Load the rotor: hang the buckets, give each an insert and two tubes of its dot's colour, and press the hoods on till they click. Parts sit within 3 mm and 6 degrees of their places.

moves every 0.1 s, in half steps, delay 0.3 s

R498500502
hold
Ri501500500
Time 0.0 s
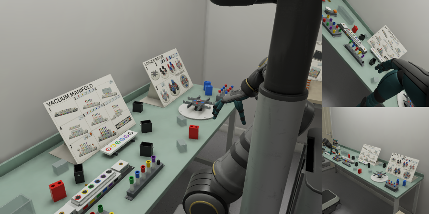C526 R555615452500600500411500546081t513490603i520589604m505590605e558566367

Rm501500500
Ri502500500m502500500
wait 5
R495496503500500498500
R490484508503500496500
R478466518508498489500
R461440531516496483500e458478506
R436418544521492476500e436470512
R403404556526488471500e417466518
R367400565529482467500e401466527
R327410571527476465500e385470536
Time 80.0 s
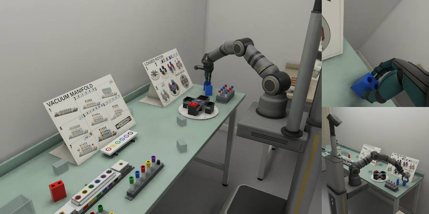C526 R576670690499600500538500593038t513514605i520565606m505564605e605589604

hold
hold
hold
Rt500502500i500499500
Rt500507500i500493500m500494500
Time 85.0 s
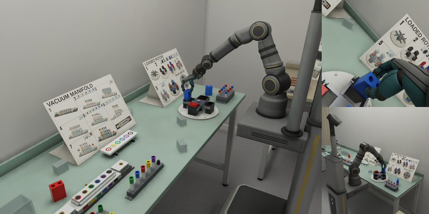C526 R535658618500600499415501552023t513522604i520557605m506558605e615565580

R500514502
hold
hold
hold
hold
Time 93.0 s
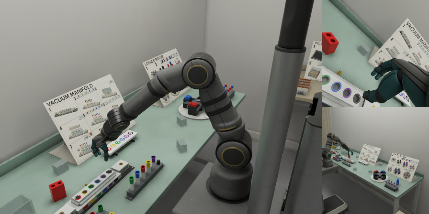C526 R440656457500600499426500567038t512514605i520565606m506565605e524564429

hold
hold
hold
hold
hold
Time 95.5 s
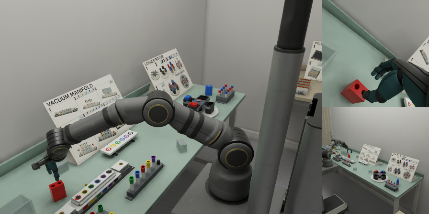C526 R403661436500600500438500579038t512514605i520565606m506565605e496589422

R503496505
hold
hold
hold
hold
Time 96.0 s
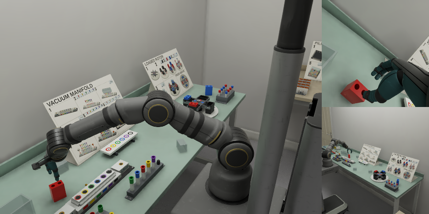C526 R403661437500600500438500579038t512514605i520565606m506565605e496589422

hold
hold
hold
R500500500
R504506493500498500500
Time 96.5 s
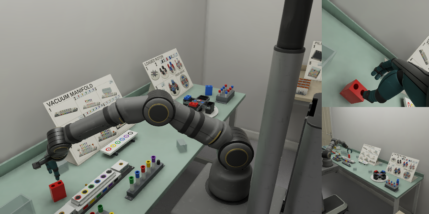C526 R403660437500600500438500579038t512514605i520565606m506565605e496589422

R505512485
R505524483
R505534487500498502500
R504544493
R502546498
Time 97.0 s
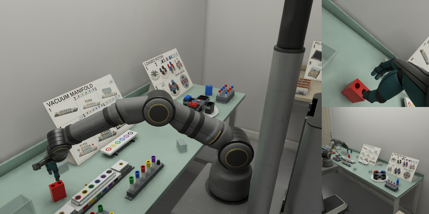C526 R403661436500600500438500578038t512514605i520565606m506565605e496589421

R500538500
R500528502
hold
R502506502
hold
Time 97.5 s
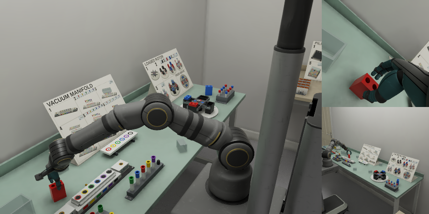C526 R404669434500600500437500578038t512514605i520565606m506565605e495591420

hold
hold
hold
hold
hold
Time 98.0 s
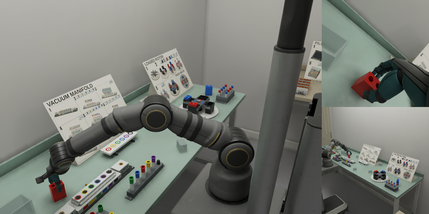C526 R404671434499600500437500578038t512514605i520565606m506565605e494592420

hold
hold
hold
hold
hold
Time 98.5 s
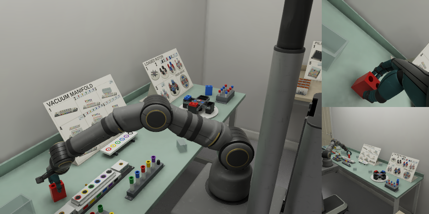C526 R404671434499600500437500578038t512514605i520565606m506565605e494592420

hold
hold
hold
Rt500503500i500498500m500499500
Rt500508500i500493500m500493500
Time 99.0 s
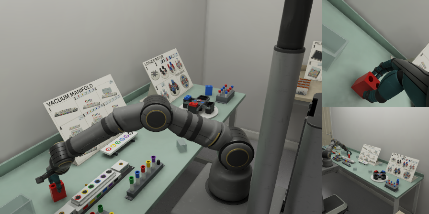C526 R404671434499600500437500578038t512514605i520565606m506565605e494592420

Rt500513500i500487500m500488500
Rt500512500i500487500m500488500
Rt500502499i499499499m500499499
Rt501507497i499499498m500500498
Rt502511496i499498498m499499498
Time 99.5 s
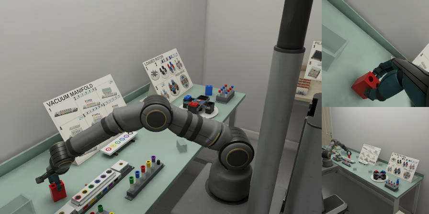C526 R404671434499600500437500578025t512521605i520558606m506558606e494592420

R502488502m499497499
R503472505t501509498i499494499m500495499
R515442517500508500500
R532410535500516500500
R557388562500530500500
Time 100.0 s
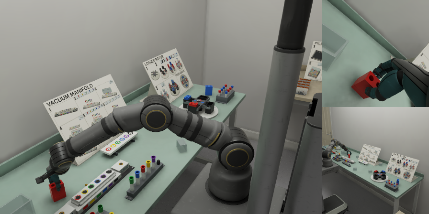C526 R404671434499600500437500578023t513523604i520558605m505558605e494592420

R582378590500542500500
R600398610500550498500
R612426622500556498500e564436529
R616458625500560498500
R617480627500560498500
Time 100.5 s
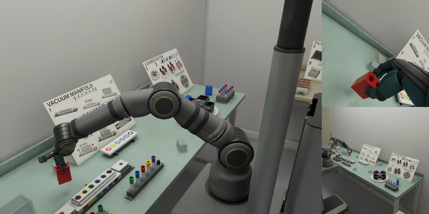C526 R411654442499600500448499585023t513522604i520557605m506558605e501581422

R617492627500560500500
R617498627500560500500
R612498622500558500500
R604500613500554498500
R584498592500544498500
